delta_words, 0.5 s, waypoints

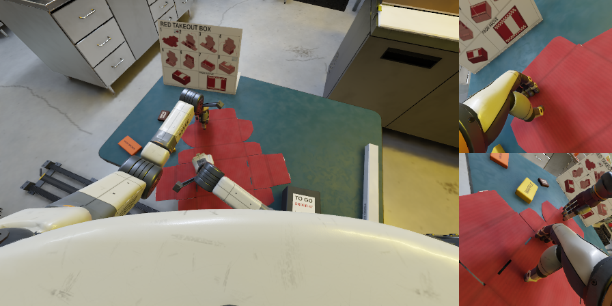R -117 692 277, 0 100 1, -41 -1 91, 89, tips 9 -5 124, 21 97 125, 2 99 124, -12 99 122, -28 99 105. L -120 685 525, -1 97 -23, -5 -23 -97, 31, tips 15 -24 124, 21 -70 125, 4 -70 125, -12 -71 122, -27 -72 109. Base. Head 0 62. Camera 1457, 0 88 47, 100 0 0

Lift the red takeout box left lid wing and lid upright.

R left 5 down 9 near 17 tipnear 1 cw 3 close 3t506502501i500500500m501500501r500500500l500501500 L right 9 down 8 near 18 tipnear 1 open 1t500500500i501497501m500500500l500500500
